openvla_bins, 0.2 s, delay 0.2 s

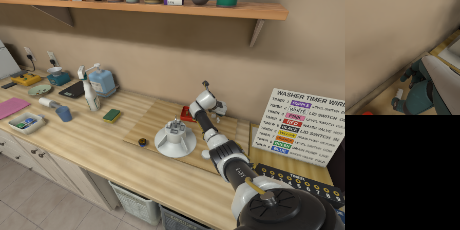R 251 -25 917, -5 34 94, 100 -5 7, 22, tips 15 21 124, 15 73 125, 6 43 74, -10 41 66, -21 39 59. Base. Head -35 40. Camera 1537, 0 -76 -65

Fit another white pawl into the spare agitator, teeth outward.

128 128 128 128 128 128 58 128 128 128 128 128 128 128 128 128 128 128 128 128 128 128 128 128 128 128 128
